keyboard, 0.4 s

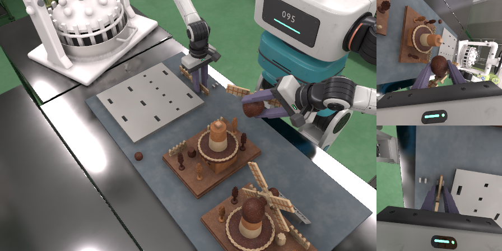R -8 969 1009, 0 100 0, -81 0 -59, 26. L 139 733 673, -62 63 47, -60 -76 23, 51. Base. Camera 997, -5 77 64, 100 6 0

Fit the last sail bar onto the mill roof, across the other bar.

R> x26 L> x10
